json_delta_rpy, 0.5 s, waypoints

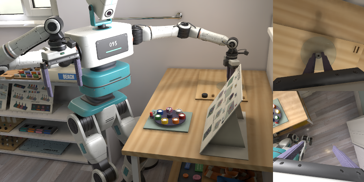R 262 -359 304, 0 0 -100, 0 -100 0, 128. L 433 661 29, 0 0 -100, 80 -60 0, 26. Base. Camera 1287 -889 748, -68 61 -40, 69 72 -7

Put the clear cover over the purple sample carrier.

{"left": {"position": {"x": -0.6, "y": -26.8, "z": 55.2}, "rotation": {"roll": 0.1, "pitch": 0.2, "yaw": -0.3}, "grip": 0.12}}
